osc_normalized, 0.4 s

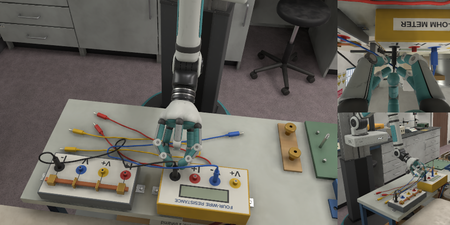R 669 170 115, 86 18 -48, 25 67 70, 25, tips 0 -26 146, 25 -9 147, 9 11 142, 12 -17 93, -13 -5 141. Base. Camera 1047 287 739, -63 -22 -75, -34 94 1

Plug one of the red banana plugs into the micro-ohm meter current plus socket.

[0.000, 0.000, 0.000, 0.000, 0.000, 0.000, 0.64, 0.000, 0.000, 0.000, 0.000, 0.000, 0.000, -0.003, 0.012, 0.029, 0.000, 0.000, 0.000, -0.012, 0.001, 0.029, 0.000, 0.000, 0.000]
